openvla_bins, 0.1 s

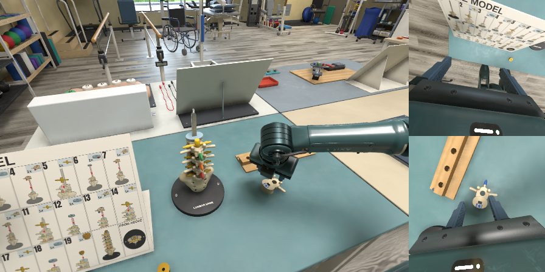R 202 111 581, 24 49 84, 83 35 -44, 53. L -387 31 197, 0 79 62, 95 -19 25, 110. Base. Head -18 38. Camera 525, 0 -79 -62

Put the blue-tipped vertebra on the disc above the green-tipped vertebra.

128 127 128 128 116 119 123 128 128 128 128 128 128 255 128 128 128 128 128
